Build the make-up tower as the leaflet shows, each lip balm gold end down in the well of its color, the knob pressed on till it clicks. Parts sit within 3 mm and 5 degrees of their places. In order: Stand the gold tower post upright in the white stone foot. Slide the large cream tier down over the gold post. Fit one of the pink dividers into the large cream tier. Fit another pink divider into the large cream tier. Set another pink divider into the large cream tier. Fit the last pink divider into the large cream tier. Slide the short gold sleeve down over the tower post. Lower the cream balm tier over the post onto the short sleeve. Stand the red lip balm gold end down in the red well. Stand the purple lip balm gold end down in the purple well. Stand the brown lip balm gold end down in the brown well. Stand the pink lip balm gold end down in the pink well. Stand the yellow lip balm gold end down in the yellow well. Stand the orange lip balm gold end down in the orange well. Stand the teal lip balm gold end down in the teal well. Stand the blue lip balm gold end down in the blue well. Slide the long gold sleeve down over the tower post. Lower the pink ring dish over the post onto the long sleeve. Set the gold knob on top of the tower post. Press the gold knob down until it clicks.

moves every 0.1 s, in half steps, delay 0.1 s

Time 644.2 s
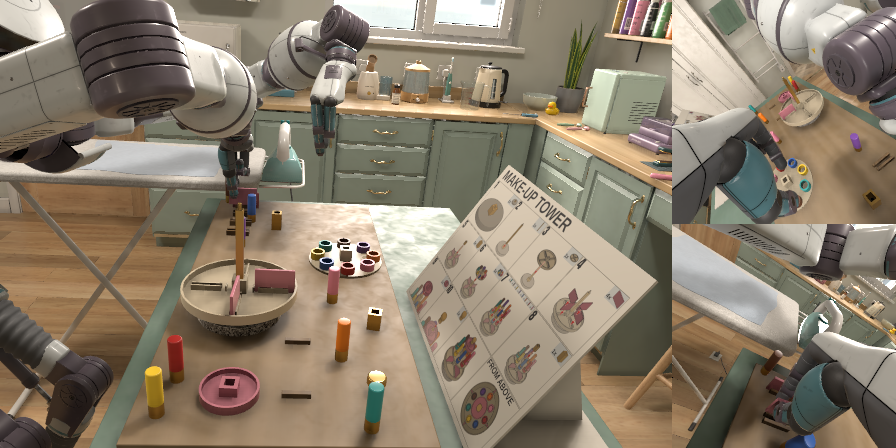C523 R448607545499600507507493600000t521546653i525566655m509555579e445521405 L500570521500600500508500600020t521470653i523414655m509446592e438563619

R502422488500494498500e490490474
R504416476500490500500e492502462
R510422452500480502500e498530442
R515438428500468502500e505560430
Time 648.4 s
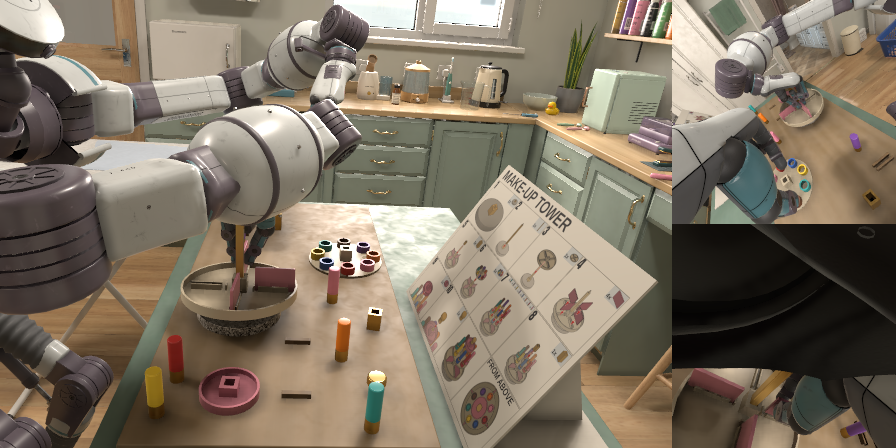C523 R469602450494600501401494515000t521546653i525566655m509556579e436557360 L500569521500600500508500600020t521470653i523414655m509446592e438563619

hold
R500494498
R500484498
R500486500e500488502
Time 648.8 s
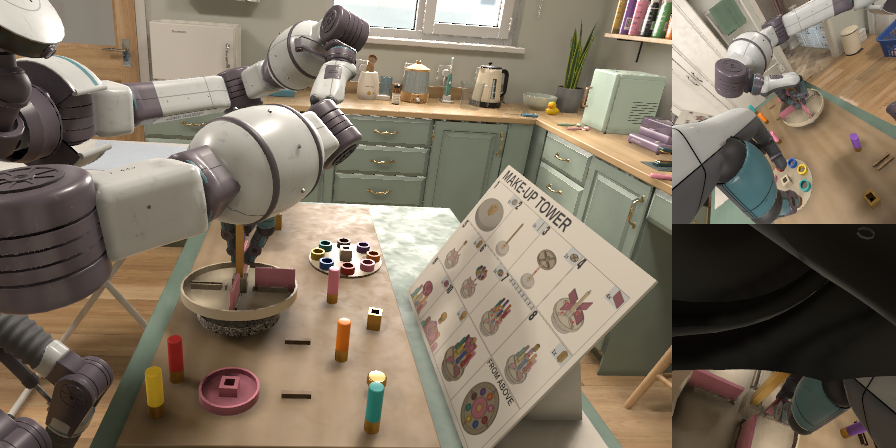C523 R469602449494600501401494515000t521546653i525566655m509556579e436556360 L500570521500600500508500600020t521470653i523414655m509446592e438563619

Re500488502
hold
hold
hold
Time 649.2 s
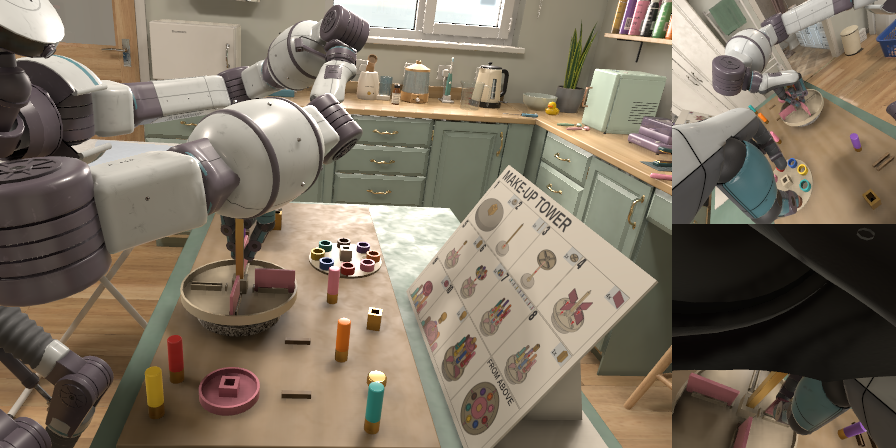C523 R469600449494600501401494515000t521546653i525566655m509556579e436555360 L500570521500600500508500600020t521470653i523414655m509446592e438563619

hold
hold
hold
hold
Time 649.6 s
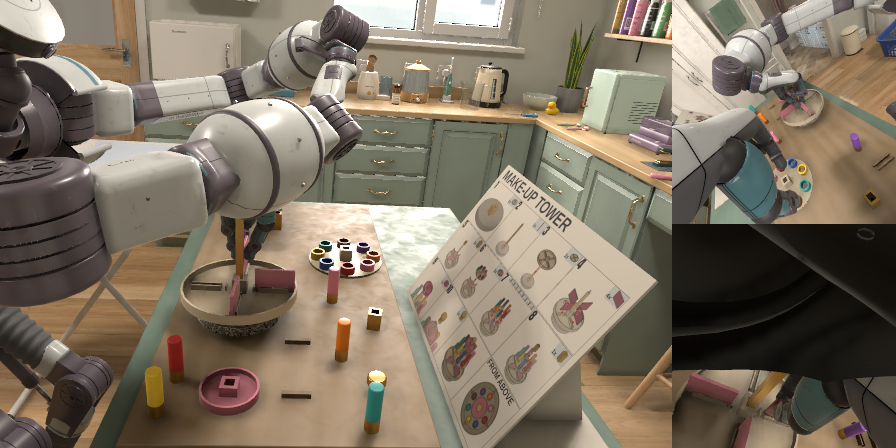C523 R469600449494600501401494515000t521546653i525566655m509556579e436555360 L500570521500600500508500600020t521470653i523414655m509446592e438563619

hold
hold
hold
hold
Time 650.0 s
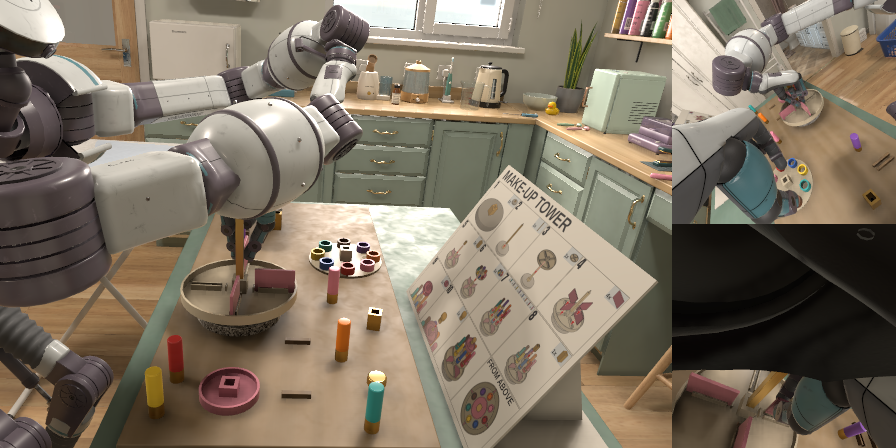C523 R469600449494600501401494515000t521546653i525566655m509556579e436555360 L500570521500600500508500600020t521470653i523414655m509446592e438563619

hold
hold
R502500500498498506500
R504502500496496510500
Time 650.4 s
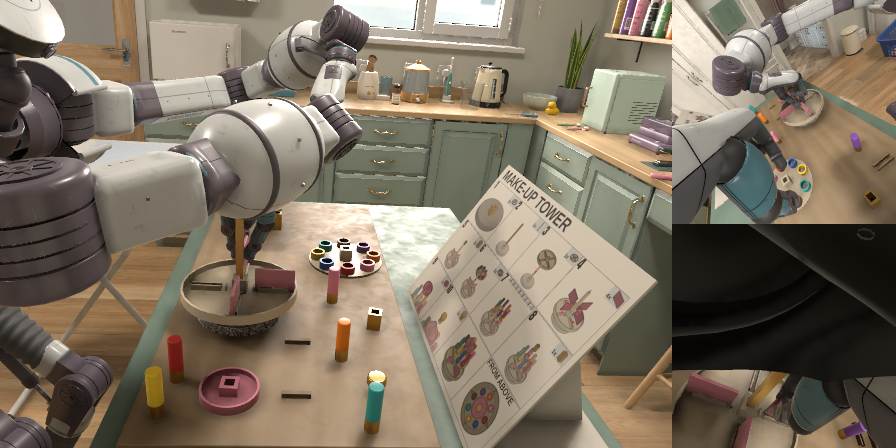C523 R469600449494600501401494515000t521546653i525566655m509556579e436555360 L500570521500600500508500600020t521470653i523414655m509446592e438563619

R504502502496498506500
hold
hold
hold
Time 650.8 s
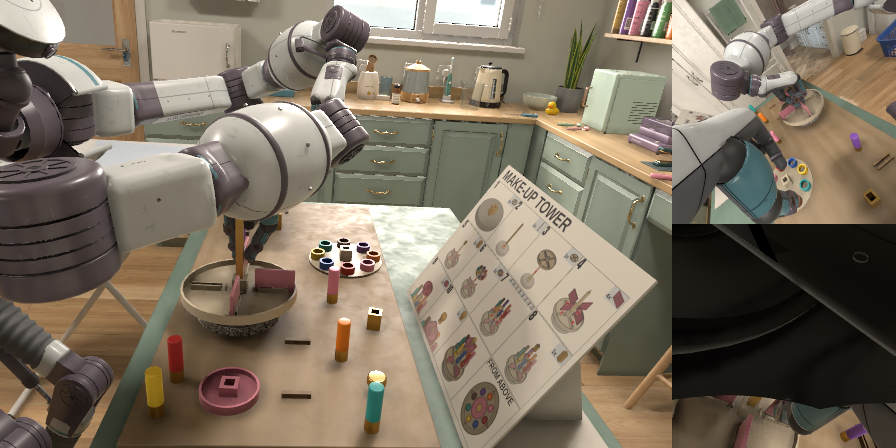C523 R470600449489599498401490514000t521546653i525566655m509556579e438555363 L500570521500600500508500600020t521470653i523414655m509446592e438563619

hold
hold
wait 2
R500502500
R500506500
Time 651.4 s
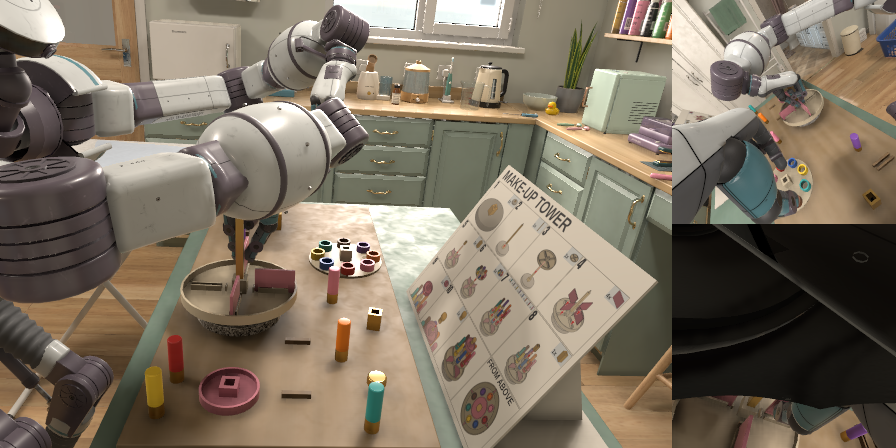C523 R470600449489599498401490514000t521546653i525566655m509556579e438555363 L500570521500600500508500600020t521470653i523414655m509446592e438563619

R500510500
R500510500
R500510500
R500508500
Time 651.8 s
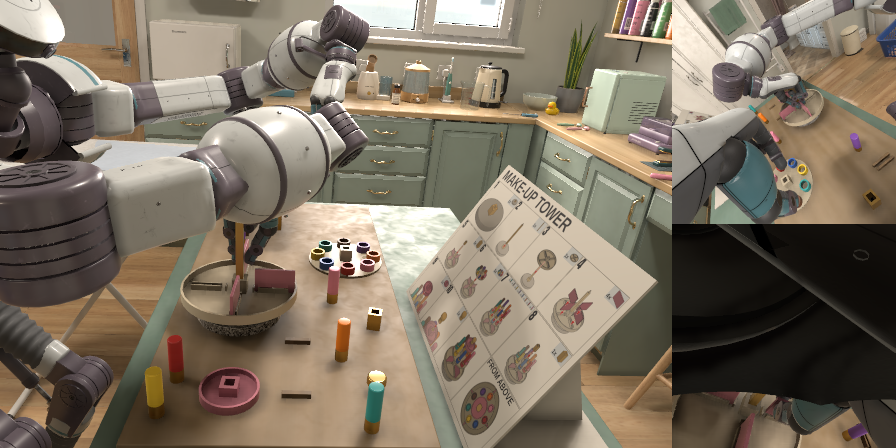C523 R470602449489599498401490514000t521546653i525566655m509556579e438556363 L500570521500600500508500600020t521470653i523414655m509446592e438563619

hold
hold
hold
hold
R500494498
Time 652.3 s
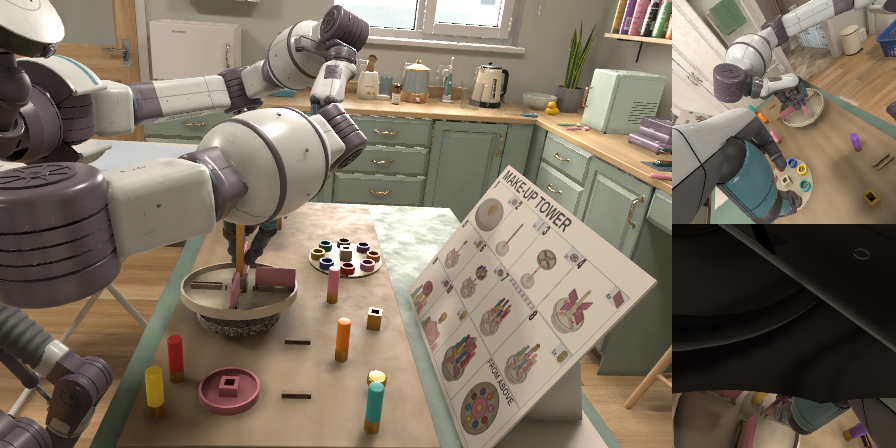C523 R470602449490599498401490514000t521546653i525566655m509556579e438557363 L500570521500600500508500600020t521470653i523414655m509446592e438563619

R500484498
R500486500
hold
hold
